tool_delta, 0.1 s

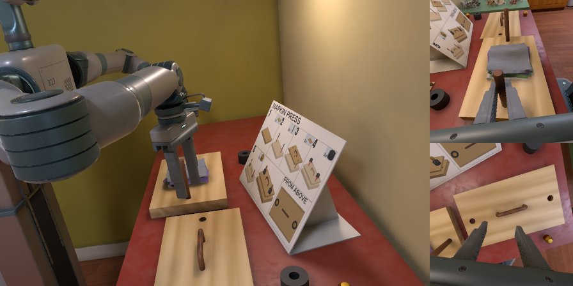R -116 377 709, 5 100 -2, -39 0 -92, 59. L -167 445 1215, 14 59 -79, -98 -2 -19, 16. Base. Camera 565, -5 36 93, 99 14 0

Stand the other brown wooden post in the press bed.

R500500500 L500500500501500501484 B500500500
